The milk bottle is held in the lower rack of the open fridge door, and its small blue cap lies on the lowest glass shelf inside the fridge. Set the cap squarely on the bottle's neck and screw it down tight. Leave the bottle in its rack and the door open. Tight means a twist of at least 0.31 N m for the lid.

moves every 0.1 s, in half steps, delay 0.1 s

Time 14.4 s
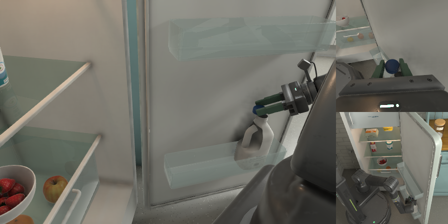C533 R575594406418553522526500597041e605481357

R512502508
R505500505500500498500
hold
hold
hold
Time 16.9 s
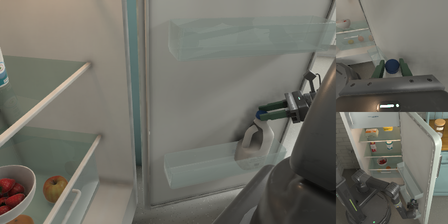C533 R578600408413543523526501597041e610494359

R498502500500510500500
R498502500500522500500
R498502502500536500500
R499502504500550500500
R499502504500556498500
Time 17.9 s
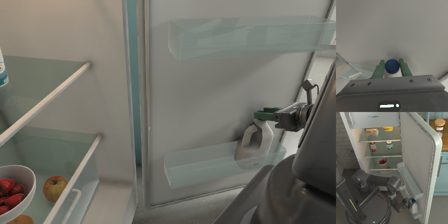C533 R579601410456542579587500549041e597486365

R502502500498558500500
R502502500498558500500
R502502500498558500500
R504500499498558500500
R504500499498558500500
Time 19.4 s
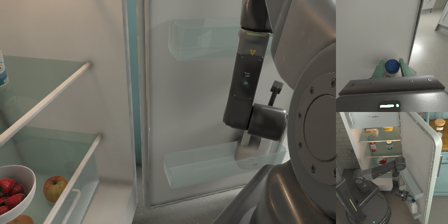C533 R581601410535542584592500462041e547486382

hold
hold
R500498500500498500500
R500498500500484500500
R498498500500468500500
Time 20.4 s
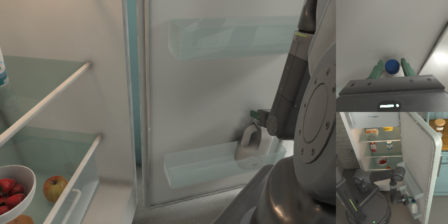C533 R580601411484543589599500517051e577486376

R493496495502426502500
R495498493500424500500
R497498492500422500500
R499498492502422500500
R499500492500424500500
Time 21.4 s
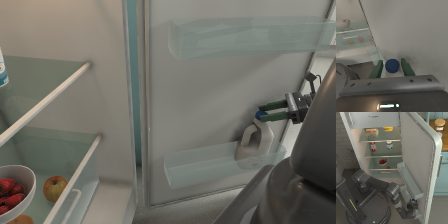C533 R578601408412542523525500597043e610494359

hold
hold
hold
R498500502500510500496
R498500502500526500500
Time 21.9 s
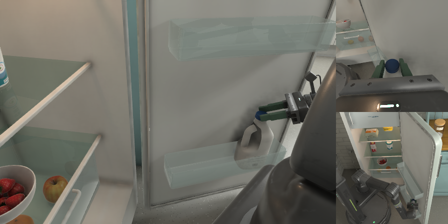C533 R578601408413542524526500596041e611494359

R499498504500544500500
R499498504500556500500
R501498504500564500500
R503498504500566500500
R503498504500566500500
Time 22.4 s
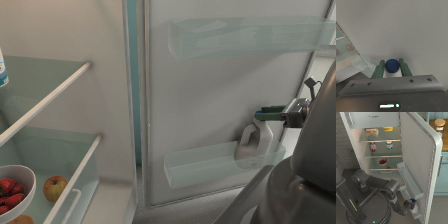C533 R579601410437542565572500569041e605487360

R502500502500566500500
R502500502500566500500
R502500502500566500500
R505500503500566500500
R505500503500566500500
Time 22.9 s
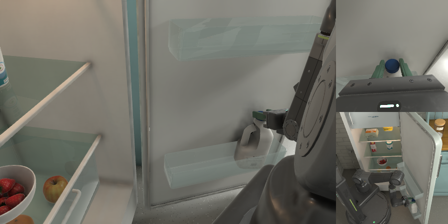C533 R580601410481542589598500521041e587486371

R505500503500568500500
R504500501500568500500
R502500500500554500500
R500500498500536500500
R500500500500520500500
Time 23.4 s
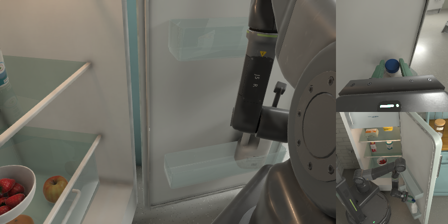C533 R581601410532542585593500465041e548487382

hold
hold
hold
R498500500500500500510
hold
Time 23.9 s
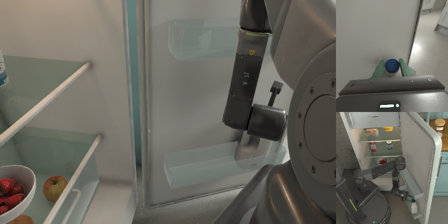C533 R581601409536542583592500461041e546486382

hold
hold
hold
hold
R500496502500494500500
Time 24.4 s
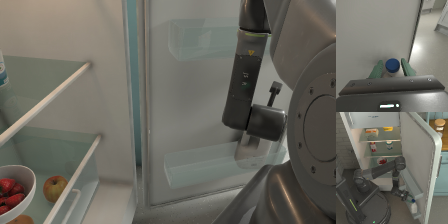C533 R581601410535543583592500461051e546487382

R498498502500478500500
R498498500502460502500
R496498501502442502500
R494498499500430500500
R493498497500426500500
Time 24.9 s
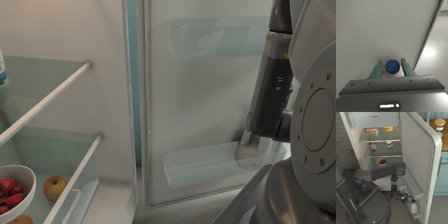C533 R581601410505542590600500494051e562487380

R493498495500426502500
R493496495502426502500
R493496495502424500500
R495498495500424500500
R497498494500422500500
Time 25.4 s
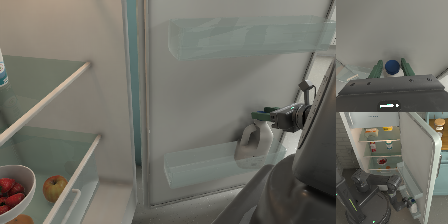C533 R579601410447542574581500559051e599486365

R499498492500422500500
R500502490500426500500
R501502492500440500500
R499500494498458498485
R500498498500478498500
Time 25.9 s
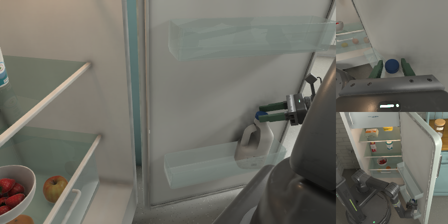C533 R578601408414542528531500595051e611493358

hold
hold
hold
hold
R498500500500504500493
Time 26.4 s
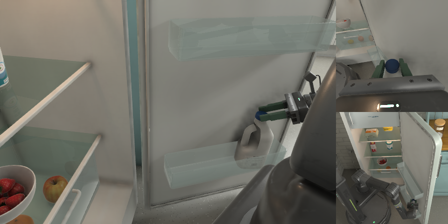C533 R578601408412543523525500597041e610495359

R498500500500514502504
R498498502500528502500
R499498504500544500500
R499498504500556500500
R500498502500560500500
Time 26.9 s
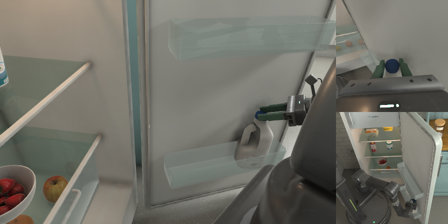C533 R579601409424542549554499584040e609490358

R500498502498562500500
R503498504498562500500
R503498504500562500500
R503498504500562502500
R502500502500562502500
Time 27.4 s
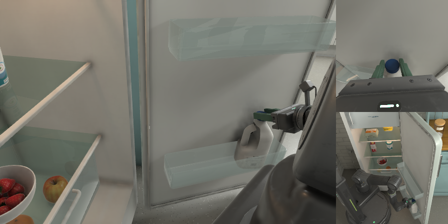C533 R579601410458542580589500546040e598486365

R502500502500562500500
R504500501500562500500
R504500501500562500500
R504500501500560500500
R502500502500552502500
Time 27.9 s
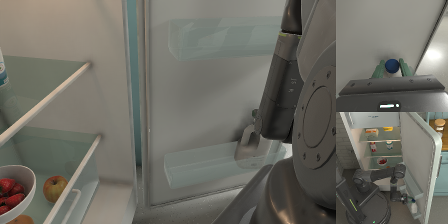C533 R581601410513542590599499486040e561488381

R502500500500542502500
R500498500500532500500
R500498500500524500500
hold
hold
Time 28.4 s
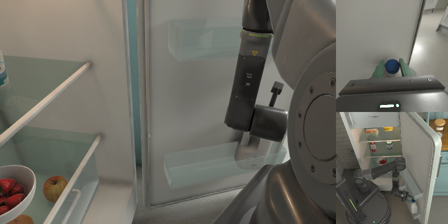C533 R582601410534543584593499463041e548487382

R498498500502504502519
hold
hold
hold
R498498500500502500504
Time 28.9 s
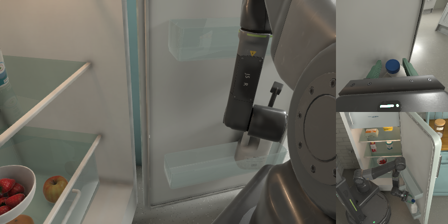C533 R581601410535542584592500462059e546487382

R497496492500500500500
R492492479498498502504
R484486458498496502500
R474478438496494501522
R470478426496494501500
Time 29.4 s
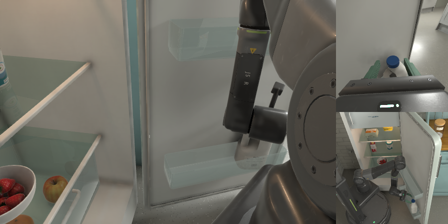C533 R578599401532545584593500464088e544485382

R470478422496494501500
R475482431
R483486448498496502500
R490492469
R496496487
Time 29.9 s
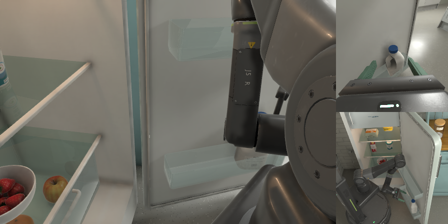C533 R572594386528547584595501468089e538487382

hold
hold
hold
hold
hold
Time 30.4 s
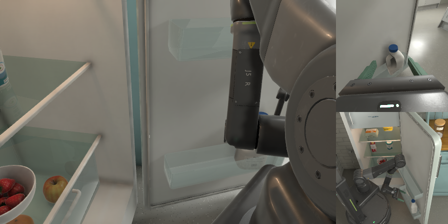C533 R571594385528547584595500468089e538488382

hold
hold
hold
hold
hold
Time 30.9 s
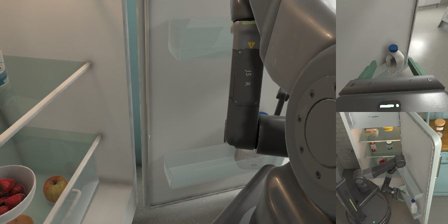C533 R571594385528547584595500468089e538488382

done
